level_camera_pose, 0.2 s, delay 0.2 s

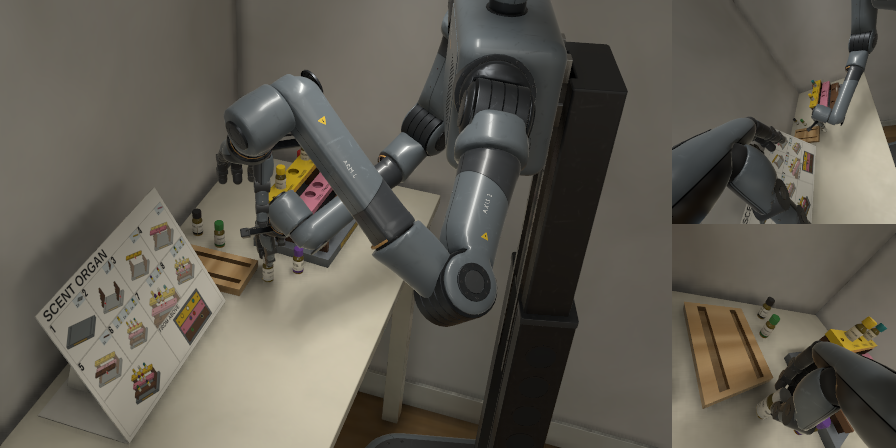R -101 1243 1557, 0 100 0, -29 0 96, 13, tips 17 33 123, 25 63 125, 6 62 124, -13 40 63. L -95 787 1134, -1 100 0, 30 1 -96, 96, tips 17 13 122, 29 -106 123, 6 -107 125, -18 -107 121. Base. Camera 1308, 2 59 81, 100 -4 0
R475811639500600500471500596013t500500500i500500500m500500500r500500500 L476697533499600500530501404096t500500500i500500500m500500500r500500500 B500500500

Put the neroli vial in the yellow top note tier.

R478796641499600500473500596000t502514496i499493498m500492497r500501496
